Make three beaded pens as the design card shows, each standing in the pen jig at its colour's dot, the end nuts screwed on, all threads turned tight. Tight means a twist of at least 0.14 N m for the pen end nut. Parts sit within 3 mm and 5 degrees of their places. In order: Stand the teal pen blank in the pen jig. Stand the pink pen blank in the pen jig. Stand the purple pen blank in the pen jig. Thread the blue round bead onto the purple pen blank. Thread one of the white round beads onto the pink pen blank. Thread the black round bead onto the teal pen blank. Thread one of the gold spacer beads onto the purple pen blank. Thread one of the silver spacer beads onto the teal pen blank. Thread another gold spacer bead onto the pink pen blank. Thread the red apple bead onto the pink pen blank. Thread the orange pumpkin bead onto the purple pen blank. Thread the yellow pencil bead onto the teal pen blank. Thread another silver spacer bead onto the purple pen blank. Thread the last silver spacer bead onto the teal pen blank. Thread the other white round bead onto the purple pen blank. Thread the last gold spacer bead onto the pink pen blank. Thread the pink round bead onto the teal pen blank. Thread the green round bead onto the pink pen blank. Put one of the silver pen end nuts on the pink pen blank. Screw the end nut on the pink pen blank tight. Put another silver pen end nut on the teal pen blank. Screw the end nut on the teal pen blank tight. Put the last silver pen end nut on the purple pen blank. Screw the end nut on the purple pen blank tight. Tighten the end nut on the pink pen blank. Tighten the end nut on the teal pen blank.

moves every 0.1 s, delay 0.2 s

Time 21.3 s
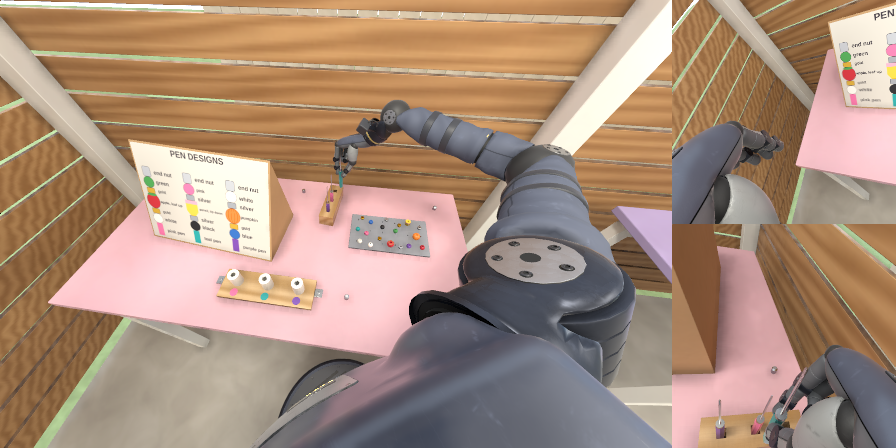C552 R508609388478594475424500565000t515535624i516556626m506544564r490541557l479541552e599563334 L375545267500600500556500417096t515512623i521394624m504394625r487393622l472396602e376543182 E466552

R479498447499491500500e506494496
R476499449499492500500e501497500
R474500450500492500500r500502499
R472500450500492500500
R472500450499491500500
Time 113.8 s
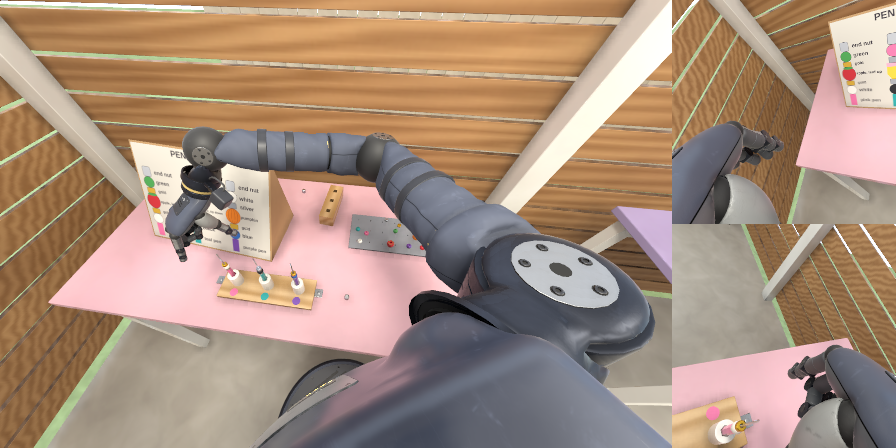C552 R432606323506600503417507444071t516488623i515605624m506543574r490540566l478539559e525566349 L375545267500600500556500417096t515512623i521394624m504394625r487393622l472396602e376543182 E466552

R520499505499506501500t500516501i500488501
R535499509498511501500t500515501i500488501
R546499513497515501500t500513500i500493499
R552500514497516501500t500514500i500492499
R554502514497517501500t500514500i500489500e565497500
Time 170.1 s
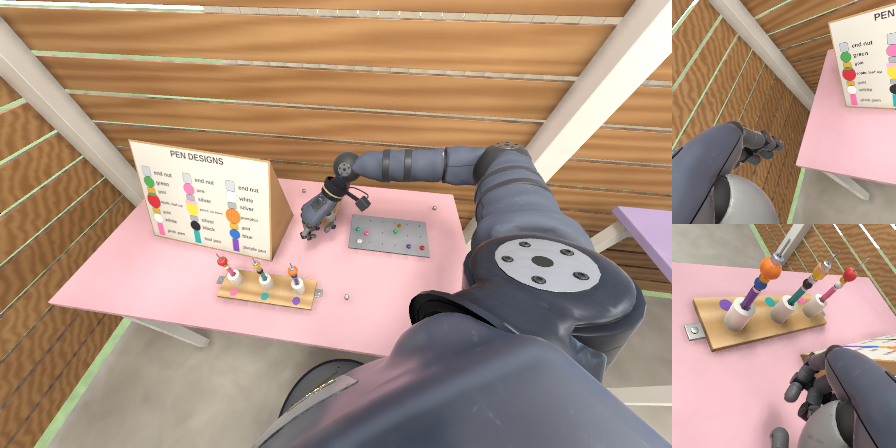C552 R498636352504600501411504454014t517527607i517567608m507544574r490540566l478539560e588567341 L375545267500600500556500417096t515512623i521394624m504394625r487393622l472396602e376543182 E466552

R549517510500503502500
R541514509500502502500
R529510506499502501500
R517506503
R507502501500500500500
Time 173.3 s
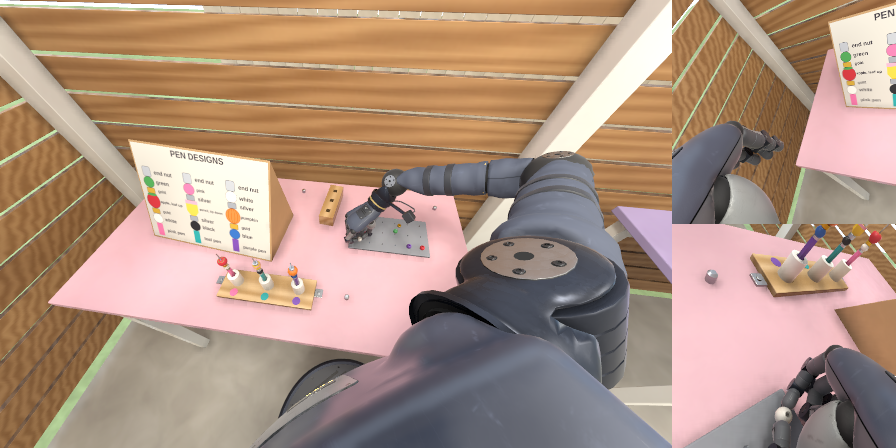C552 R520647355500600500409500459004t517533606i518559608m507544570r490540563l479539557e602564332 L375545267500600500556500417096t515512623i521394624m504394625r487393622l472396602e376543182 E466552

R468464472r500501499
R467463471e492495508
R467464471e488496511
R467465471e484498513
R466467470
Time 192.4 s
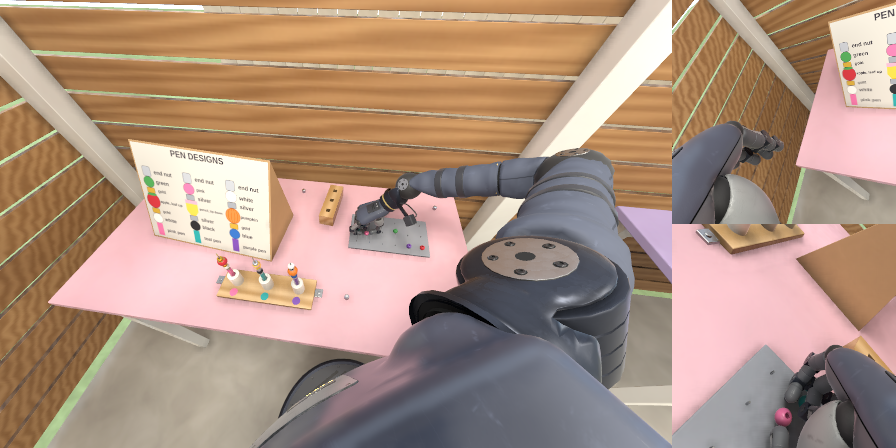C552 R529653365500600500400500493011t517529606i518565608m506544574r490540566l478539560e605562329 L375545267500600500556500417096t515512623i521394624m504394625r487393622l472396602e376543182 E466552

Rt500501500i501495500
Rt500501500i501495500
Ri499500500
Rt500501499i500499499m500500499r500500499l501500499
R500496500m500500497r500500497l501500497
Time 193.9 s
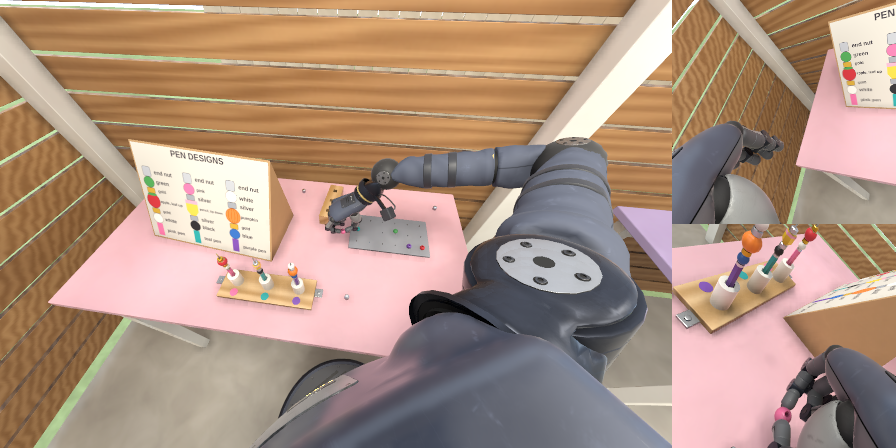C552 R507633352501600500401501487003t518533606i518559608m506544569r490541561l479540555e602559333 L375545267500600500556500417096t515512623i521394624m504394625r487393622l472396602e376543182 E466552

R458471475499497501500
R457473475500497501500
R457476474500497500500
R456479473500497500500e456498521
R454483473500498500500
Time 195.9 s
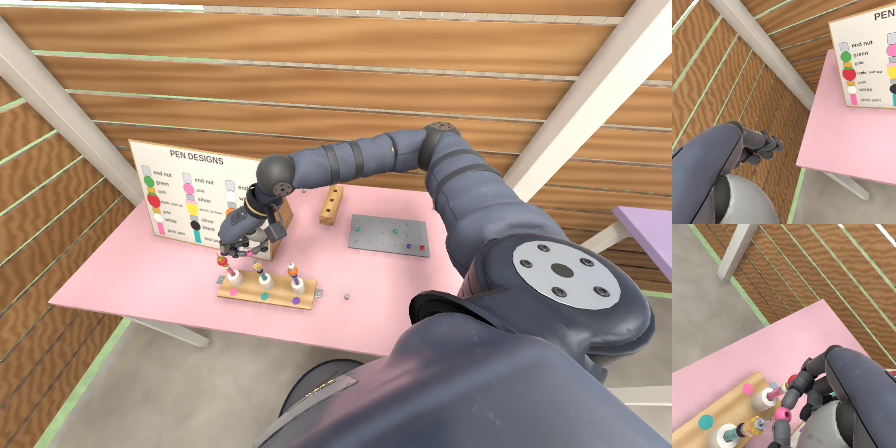C552 R455611320500600500403500475003t518533606i518559608m506544569r490541561l479540555e553563352 L375545267500600500556500417096t515512623i521394624m504394625r487393622l472396602e376543182 E466552

R501505499
R500505500
R500505500
R500506500
R500508500
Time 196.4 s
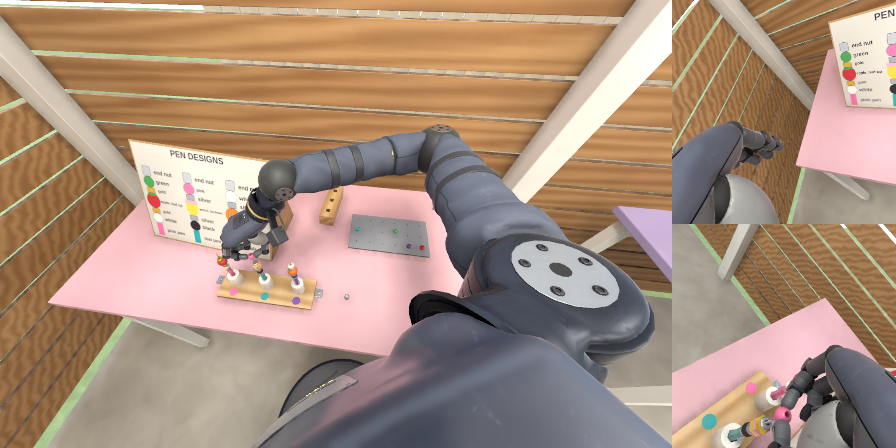C552 R455614320500600500403500475003t518533606i518559608m506544569r490541561l479540555e554565352 L375545267500600500556500417096t515512623i521394624m504394625r487393622l472396602e376543182 E466552

R500510500
R501509500
R501507500
R500504500
hold
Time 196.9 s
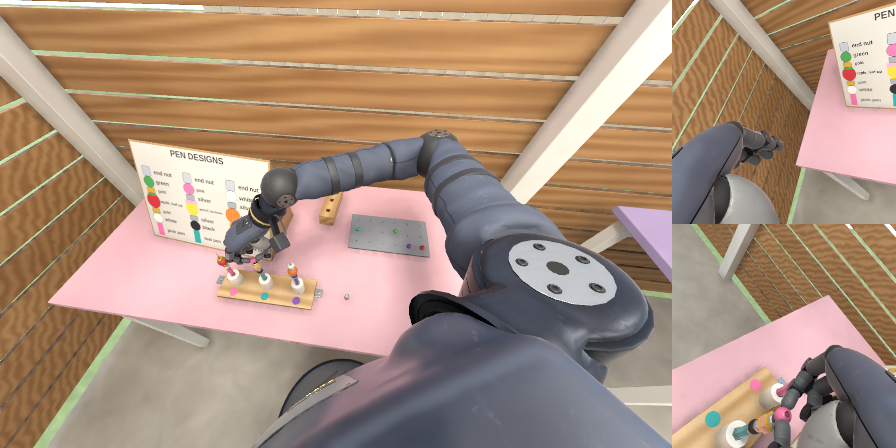C552 R455618320500600500403500475003t518533606i518559608m506544569r490541561l479540555e554567352 L375545267500600500556500417096t515512623i521394624m504394625r487393622l472396602e376543182 E466552

hold
hold
Rt499500500i500498500
Rt500499500i500499500
Rt500498500i500502500
Rt501497500i500503499
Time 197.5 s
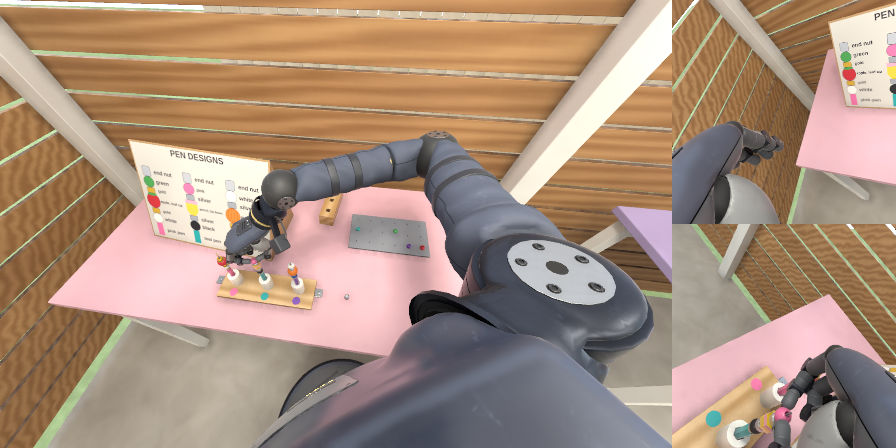C552 R455619320500600500403500475004t517533607i518559608m506544569r490541561l479540555e554567352 L375545267500600500556500417096t515512623i521394624m504394625r487393622l472396602e376543182 E466552

Rt500496501i499504499
Rt500495501i499507500m500500501r500500501l500500501
Rt499497500m500500502r500500502l500499502
Rm500500504l500499503
Rm500500504r500500502
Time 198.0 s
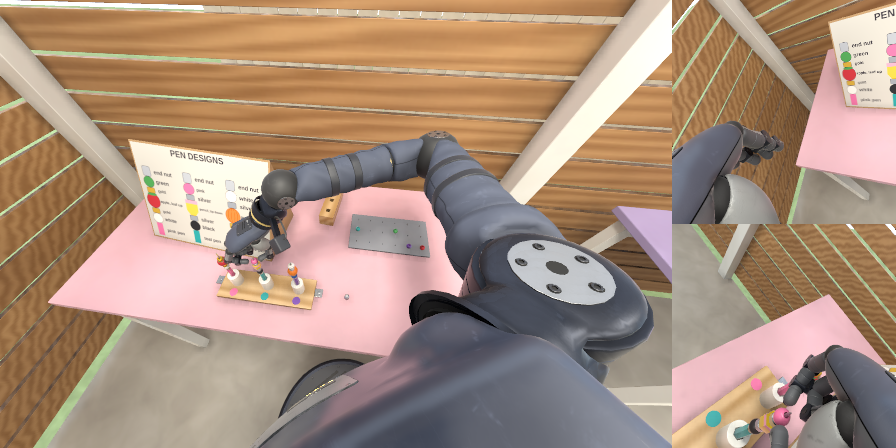C552 R455618320500600500403500475013t518527607i517566608m506543569r490541562l478540556e554567352 L375545267500600500556500417096t515512623i521394624m504394625r487393622l472396602e376543182 E466552

Rm500500503r500500502
R499498504m500500502r500500502l501500501
R498495512r500500502l501500501
R503495520500502500500e509492501
R514499524499505500500r500499501l500500501
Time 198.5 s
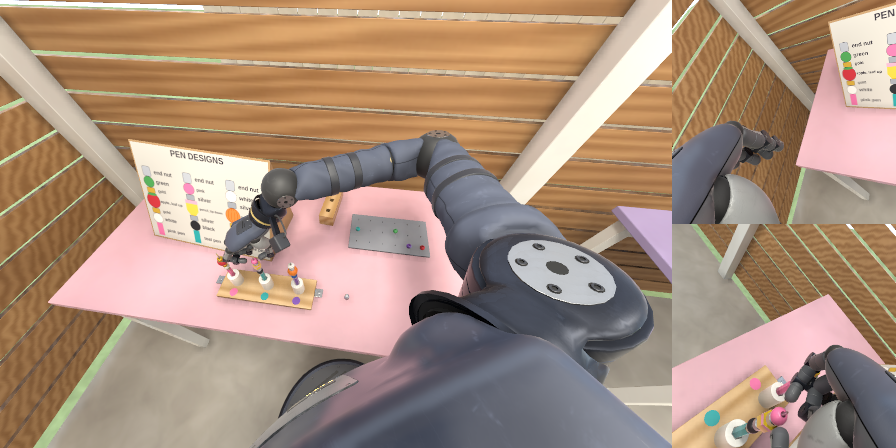C552 R454618322500600500403500475014t517527607i517567608m506543574r490541565l479539559e554566352 L375545267500600500556500417096t515512623i521394624m504394625r487393622l472396602e376543182 E466552

R528504524500508500500r500499501
R540509522500510500500
R547513519500511500500
R549514519500512500500
R548514519500512500500
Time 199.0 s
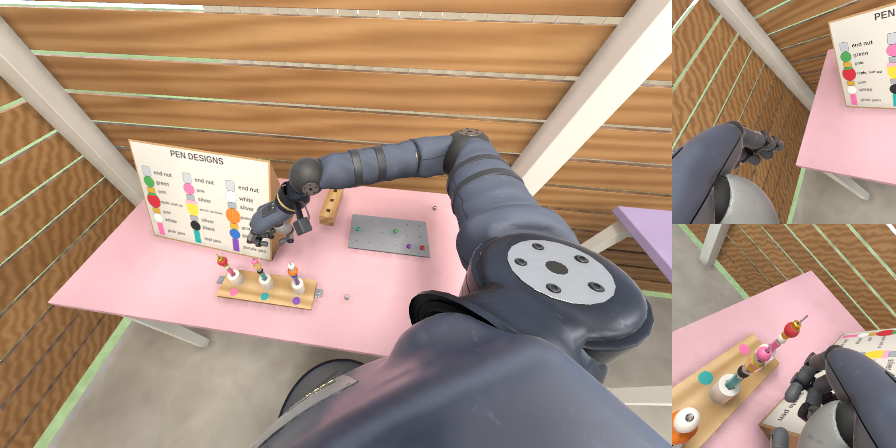C552 R467620333500600499401500488014t517527607i517567608m506543574r490540566l479539560e567565350 L375545267500600500556500417096t515512623i521394624m504394625r487393622l472396602e376543182 E466552

R548513519500512500500
R548513519500512499500
R548514519500512499500
R548514519500511500500
R548514519500511500500
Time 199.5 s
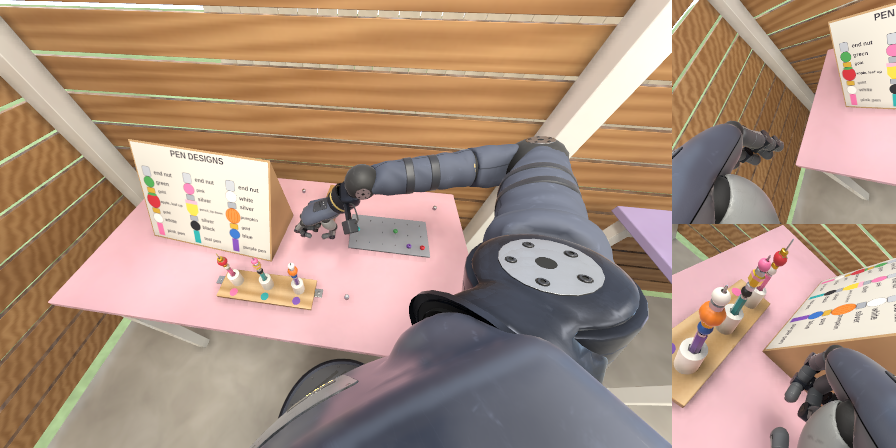C552 R496628344500600500401500513014t517527607i517567608m506543574r490540566l479539560e597561336 L375545267500600500556500417096t515512623i521394624m504394625r487393622l472396602e376543182 E466552

R548514519500512500500
R547514519500512500500
R547513520500512499500
R548513520500512499500
R548514519500512500500
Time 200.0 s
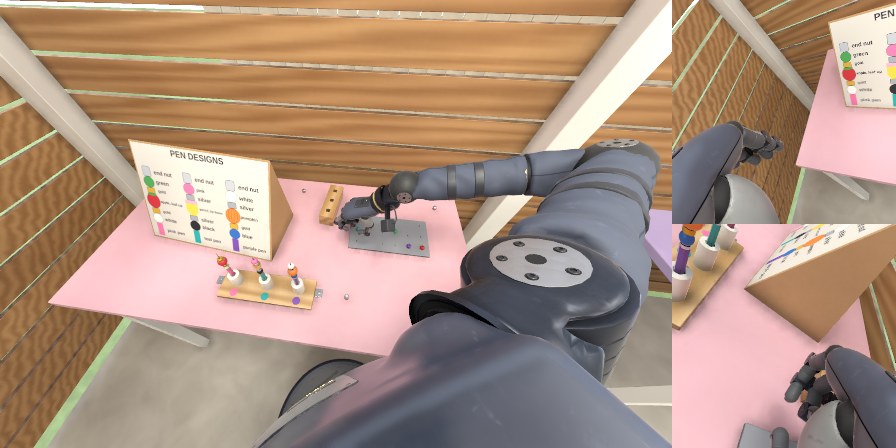C552 R522635355500600500406500534014t517527607i517567608m506543574r490540566l479539560e612554322 L375545267500600500556500417096t515512623i521394624m504394625r487393622l472396602e376543182 E466552

R548514519500512500500
R546513519500512500500
R544512518500511500500e508494488
R537510515500509499500e507497490
R526507511501506499500
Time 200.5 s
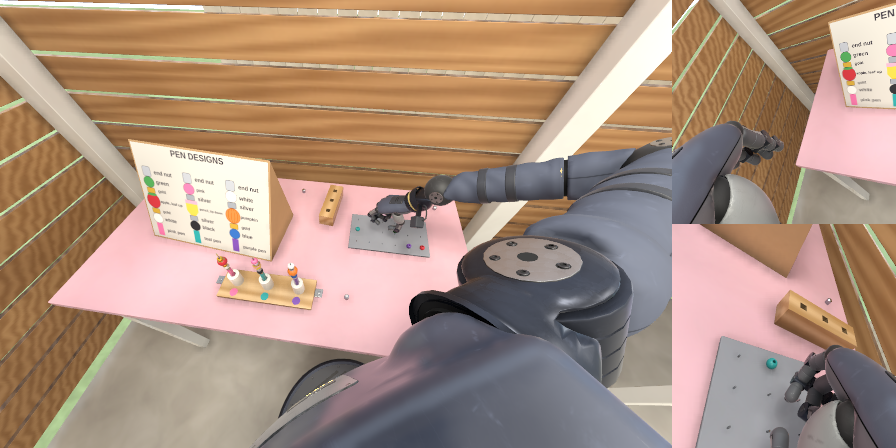C552 R544642364499600500414500552014t517527607i517567608m506543574r490540566l479539560e618548315 L375545267500600500556500417096t515512623i521394624m504394625r487393622l472396602e376543182 E466552

R515504506501503500500
R507502502
hold
hold
R500510499
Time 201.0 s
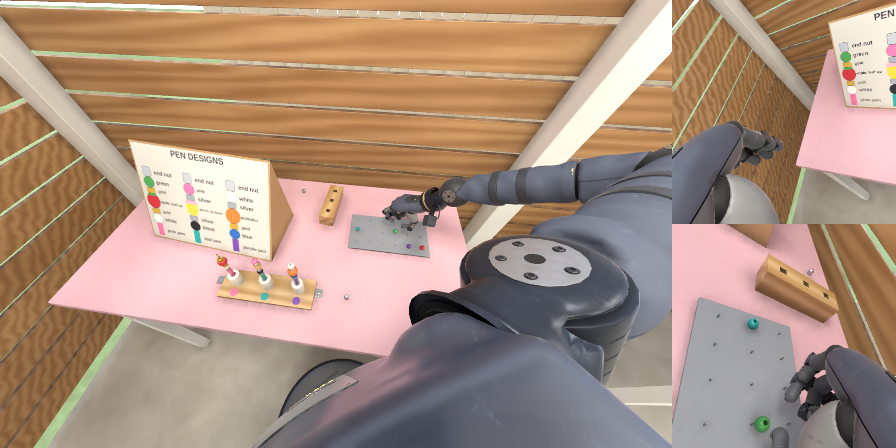C552 R554644368500600500419499558014t517527607i517567608m506543574r490540566l479539560e619547312 L375545267500600500556500417096t515512623i521394624m504394625r487393622l472396602e376543182 E466552

R499518499
R499519499
R499515500
R501511500
R500507500
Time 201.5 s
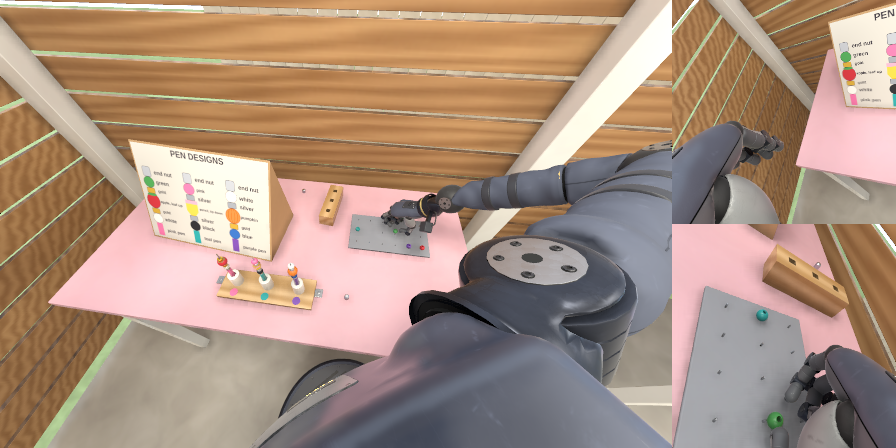C552 R554651367500600500419500558014t517527607i517567608m506543574r490540566l479539560e618549314 L375545267500600500556500417096t515512623i521394624m504394625r487393622l472396602e376543182 E466552

R500503500
hold
hold
Rt501505500i501495500
hold
Ri500495500
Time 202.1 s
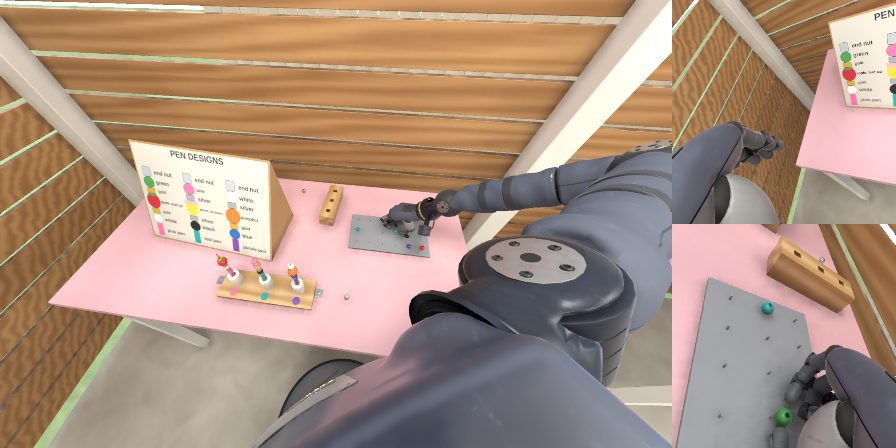C552 R554654367500600500419500558014t517527607i517567608m506543574r490540566l479539560e617550316 L375545267500600500556500417096t515512623i521394624m504394625r487393622l472396602e376543182 E466552

Rt500502500i500495500
Ri500495500
Rt500501500i501494500
Rt500501500i500499500
Rt500501498i500498498m500500499r500500499l500500499
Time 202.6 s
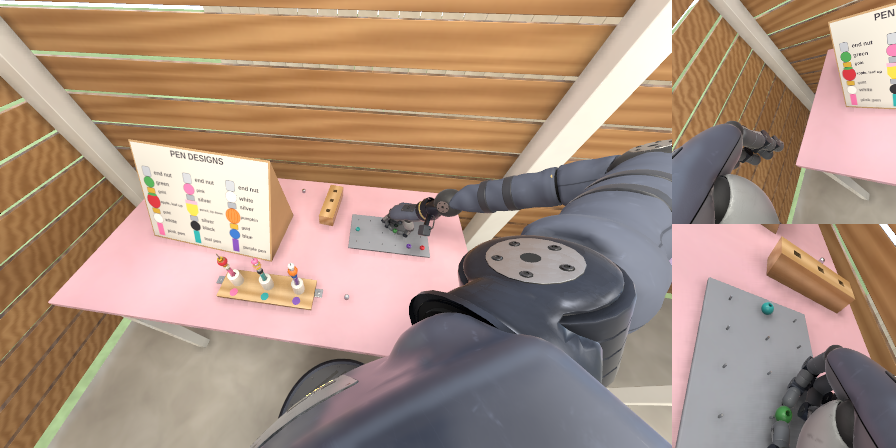C552 R554654367500600500419500558005t518532607i518560608m506543574r490540566l479539560e617550316 L375545267500600500556500417096t515512623i521394624m504394625r487393622l472396602e376543182 E466552

R500496500m500500497r500500497l500500497
R499488500t500503498i501496498
R492482497500499500500m500500497r500500497
R481480492500495500500t500502500m500500497r500501498l501501498
R468480488500492500500r500501498
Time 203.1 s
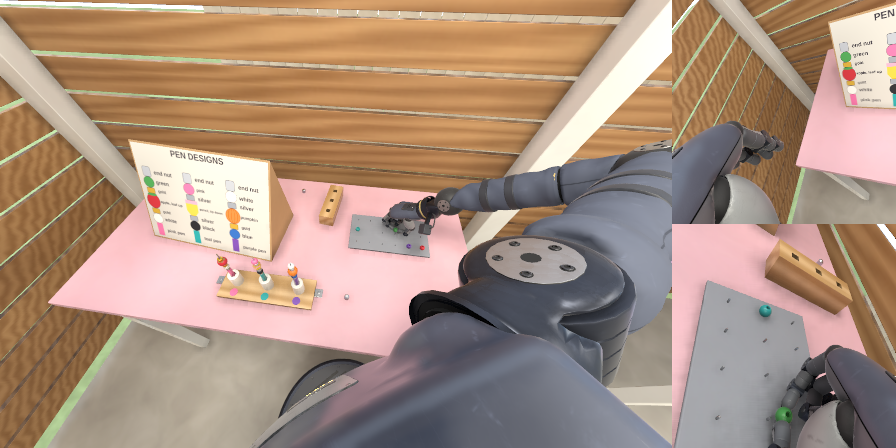C552 R554651368500600500419500558004t518532606i518559607m506543572r490540564l478539557e617550315 L375545267500600500556500417096t515512623i521394624m504394625r487393622l472396602e376543182 E466552

R459480485499490500500
R454481483499489500500
R452481483500488500500
R453480483500488500500
R453480483500488500500
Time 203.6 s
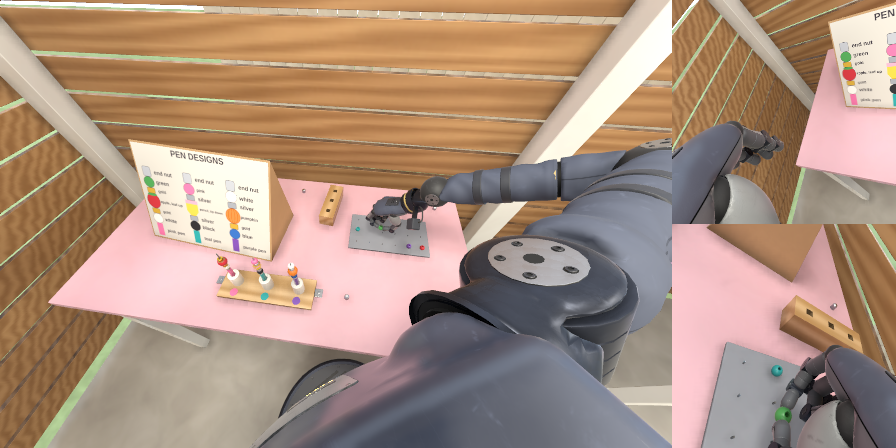C552 R534640360500600500410500544003t518533607i519558608m506543569r490541561l479540555e615551318 L375545267500600500556500417096t515512623i521394624m504394625r487393622l472396602e376543182 E466552

R453481483500488500500
R453481483500488501500
R453481483500488501500
R453480483500488500500e471509527
R453480483500488500500
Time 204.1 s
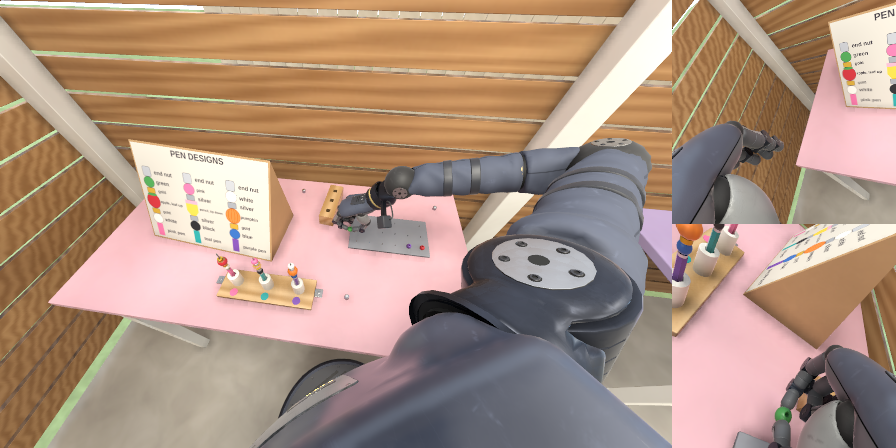C552 R509629351499600500403499523003t518533607i519558608m506543569r490541561l479540555e605558330 L375545267500600500556500417096t515512623i521394624m504394625r487393622l472396602e376543182 E466552

R453480484500489500500
R454481483500489500500
R453481483500488500500
R453482483500488500500
R452483483500488501500e451499520
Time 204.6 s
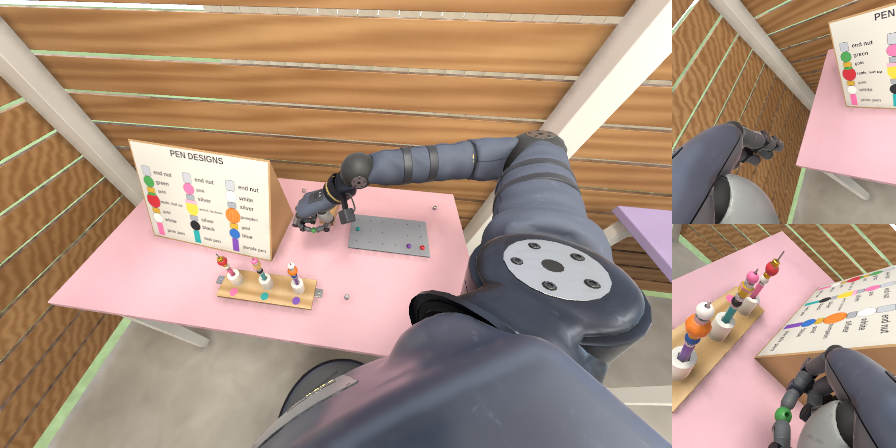C552 R484619342500600500400500502003t518533607i519558608m506543569r490541561l479540555e585561344 L375544267500600500556500417096t515512623i521394624m504394625r487393622l472396602e376542182 E466552

R452487482500488501500e450498517
R451489482500488500500e447501513
R451492482500488500500e445503509
R450495482500489501500
R452498483500489501500
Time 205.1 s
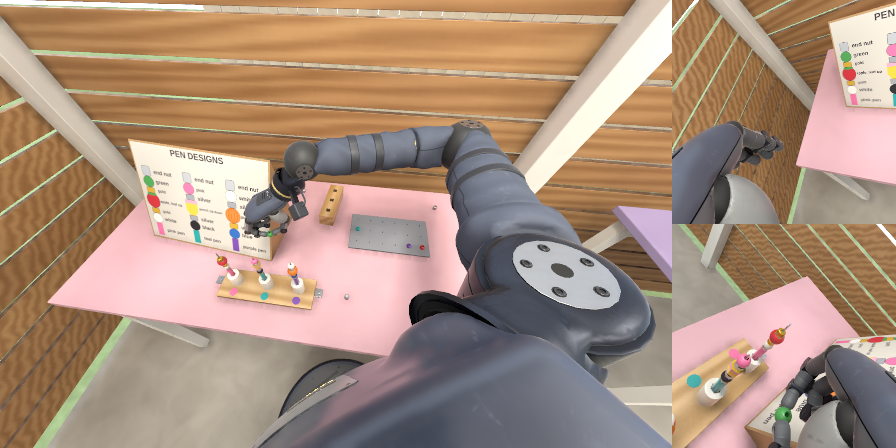C552 R458611333500600500402500479003t518533607i519558608m506543569r490541561l479540555e556562352 L375545267500600500556500417096t515512623i521394624m504394625r487393622l472396602e376543182 E466552

R454499484500489501500
R462500486500491500500
R473501490500494500500
R485500494501497501500
hold
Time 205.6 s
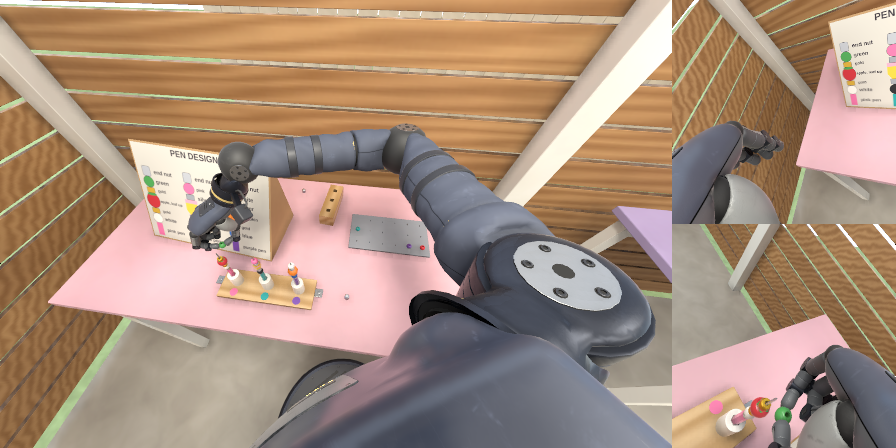C552 R434611324500600500408500461003t518533607i519558608m506543569r490541561l479540555e532564351 L375545267500600500556500417096t515512623i521394624m504394625r487393622l472396602e376543182 E466552

R500499500
hold
hold
R500502499500500498500
R501503498500500497500
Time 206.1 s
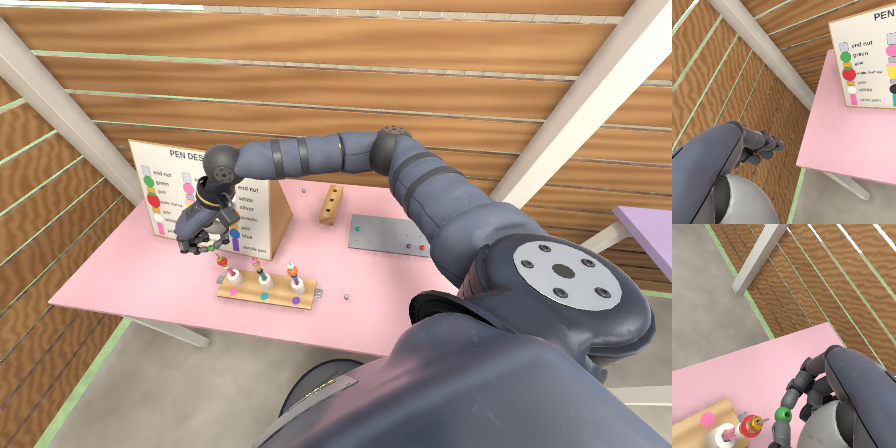C552 R432610323499600500409500459003t518533607i519558608m506543569r490541561l479540555e531564351 L375544267500600500556500417096t515512623i521394624m504394625r487393622l472396602e376543182 E466552

R502504498
R502505499500500499500
R501505499
R500505500
R500506500
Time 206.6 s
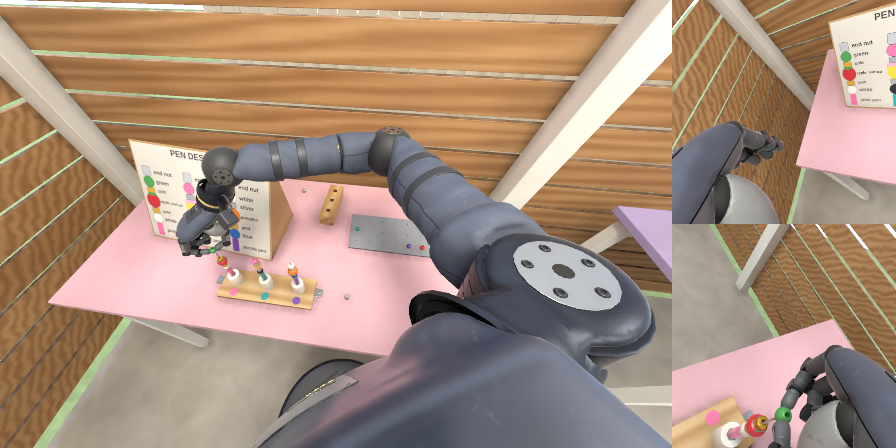C552 R432612323502600500409502459003t518533607i519558608m506543569r490541561l479540555e530565350 L375545267500600500556500417096t515512623i521394624m504394625r487393622l472396602e376543182 E466552

R500507500e500500500
R500508500
R501508500
R501509500
R500508500
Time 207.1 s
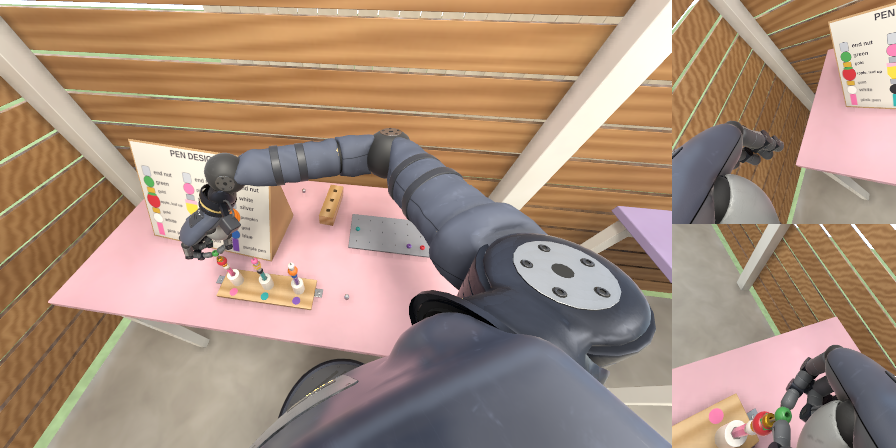C552 R432616323503600500409502459003t518533607i519558608m506543569r490541561l479540555e530566350 L375545267500600500556500417096t515512623i521394624m504394625r487393622l472396602e376543182 E466552

hold
hold
hold
Ri500499500
Rt499500500i500499500
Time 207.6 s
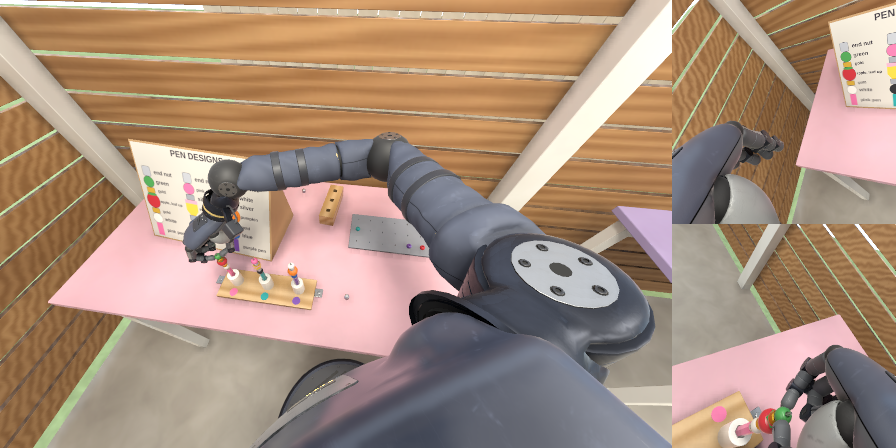C552 R432619323503600500409502459003t518533607i519558608m506543569r490541561l479540555e530567350 L375545267500600500556500417096t515512623i521394624m504394625r487393622l472396602e376543182 E466552

Rt500498500i500501500
Rt500497500i500503499
Rt501495501i500504499
Rt500494501i499508499m500500501r500500501l500500501
Rt500497500i499506500m500500503r500500502l500500502
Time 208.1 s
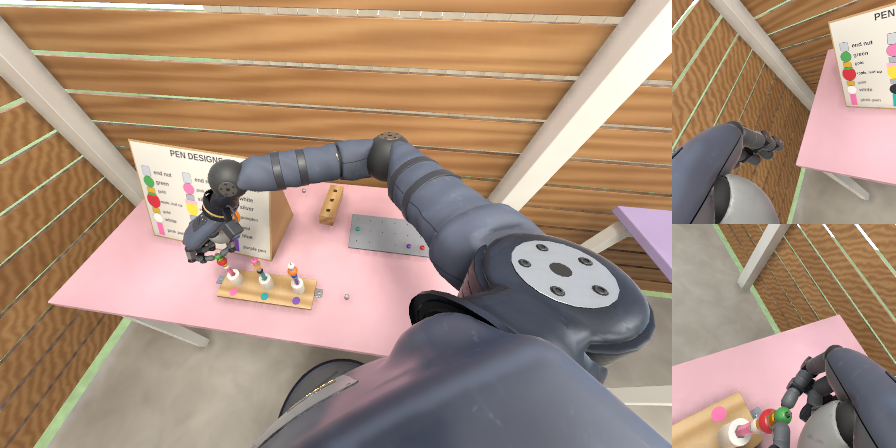C552 R432619323503600500409502459006t517531607i518561608m506543569r490541561l479540555e530567350 L375545267500600500556500417096t515512623i521394624m504394625r487393622l472396602e376543182 E466552

Rm500500504r500499503l500499503
Rm500500504r500500502
Rr500500502l500499502
R500495500r500500502
R500486501m500500501
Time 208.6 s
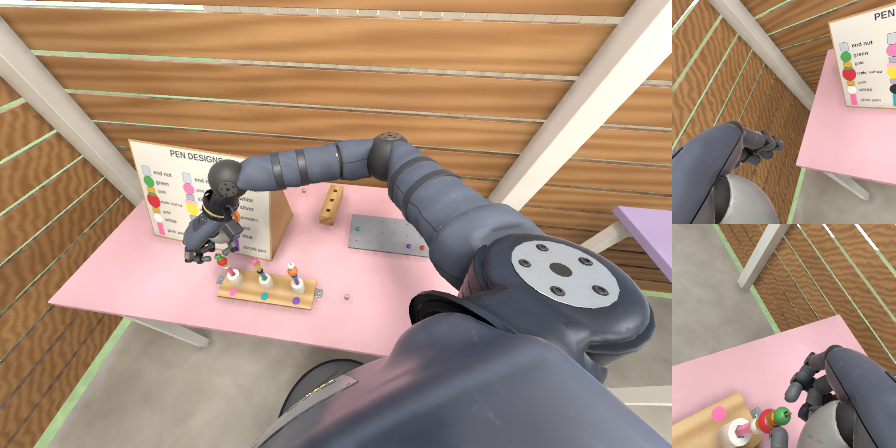C552 R432619323503600500409502459014t518527607i517567608m506543573r490540564l479539558e530567350 L375545267500600500556500417096t515512623i521394624m504394625r487393622l472396602e376543182 E466552

R503476502500501500500
R510469503500502500500
R524474504500506500500
R541491504500511500500e543489507
R552506507500514500500
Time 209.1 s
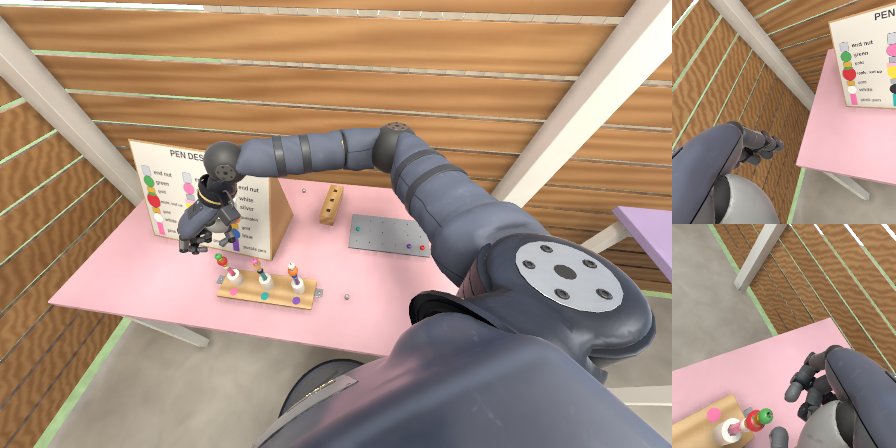C552 R435608324502600500408502462013t518527607i517567608m506543574r490540566l479539559e532563351 L375545267500600500556500417096t515512623i521394624m504394625r487393622l472396602e376543183 E466552

R555512510500516500500
R551514516500516500500
R545516525500516500500
R538519534500516500500
R532520540500515500500
